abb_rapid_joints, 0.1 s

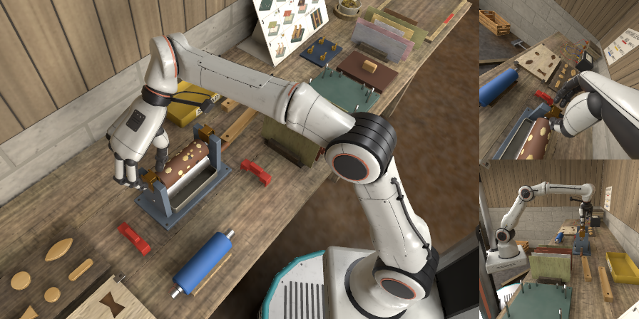R joints 26 29 65 7 99 -116, 671 -153 184, -2 1 -100, 57 82 0, 38, tips 22 38 176, 33 97 178, 9 97 177, -14 57 94, -30 56 84. Torso joints 380. Base. Camera 449 299 915, 1 -58 -82, -99 -9 5
MoveAbsJ [26.5,29.4,65.1,6.7,98.6,-115.6], vmax, fine, tool0;
g_MoveTo 37.7;
Set_thumb [21.8,38.2,176.3];
Set_index [33.5,97.4,177.7];
Set_middle [9.0,97.0,177.4];
Set_ring [-14.0,57.1,93.6];
Set_little [-29.8,55.7,84.2];
Set_torso [379.8];
Set_base [0.0,0.0,0.0];

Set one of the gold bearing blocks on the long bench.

MoveAbsJ [26.4,29.3,66.8,7.6,96.8,-115.7], vmax, fine, tool0;
g_MoveTo 27.5;
Set_thumb [21.8,47.2,174.3];
Set_index [33.5,92.5,176.7];
Set_middle [9.0,92.0,176.4];
Set_ring [-14.0,57.1,90.6];
Set_little [-29.8,55.7,82.2];
